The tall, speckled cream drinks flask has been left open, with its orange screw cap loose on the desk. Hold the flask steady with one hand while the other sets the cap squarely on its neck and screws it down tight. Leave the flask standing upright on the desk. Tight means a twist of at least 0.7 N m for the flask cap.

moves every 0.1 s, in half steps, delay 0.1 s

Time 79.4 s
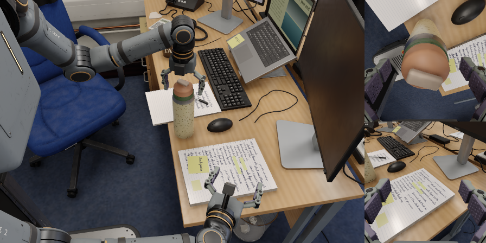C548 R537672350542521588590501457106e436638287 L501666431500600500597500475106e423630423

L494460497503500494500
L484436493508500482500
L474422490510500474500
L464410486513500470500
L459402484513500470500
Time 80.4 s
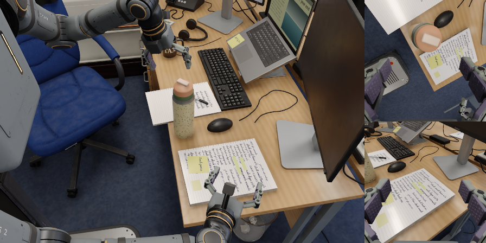C548 R537672350542520588590501457106e436638287 L491637427527595512594477474106e407617444

hold
hold
hold
hold
hold
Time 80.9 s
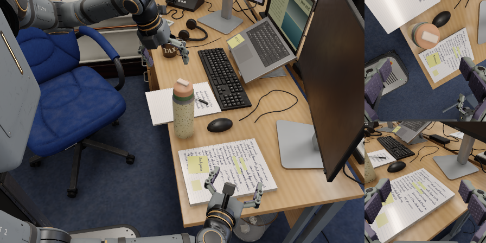C548 R537672350542521588590501457106e436638287 L490634426529595512593475474106e405609451

hold
hold
hold
hold
hold
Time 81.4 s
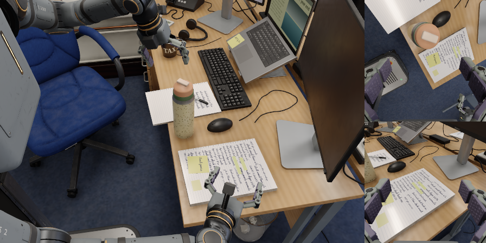C548 R537672350542521588590501457106e436638287 L490634426529595512593475474106e405608451

hold
hold
hold
hold
hold
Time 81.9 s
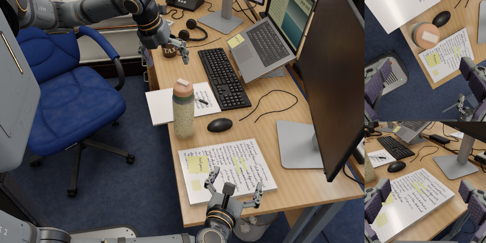C548 R537672350542521588590501457106e436638287 L490634426529595512593475474106e405608451

done
